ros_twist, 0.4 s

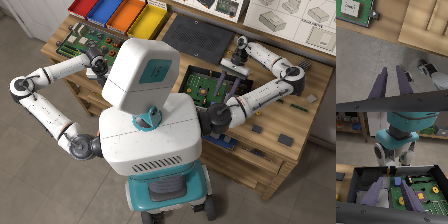R 273 -325 82, -53 51 -68, 69 72 1, 52. L 421 170 107, -1 0 -100, -25 -97 0, 26. Base. Camera -433 -78 1448, 45 1 -89, -18 -98 -10

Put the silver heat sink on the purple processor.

right_twist: {linear: {x: 0.014, y: -0.019, z: 0.007}, angular: {x: 0.02, y: 0.02, z: -0.73}}
right_gripper: {position: 0.052}
left_twist: {linear: {x: 0.000, y: 0.000, z: 0.000}, angular: {x: 0.00, y: 0.00, z: 0.00}}
left_gripper: {position: 0.026}
cmd_vel: {linear: {x: 0.000, y: 0.000}, angular: {z: 0.000}}
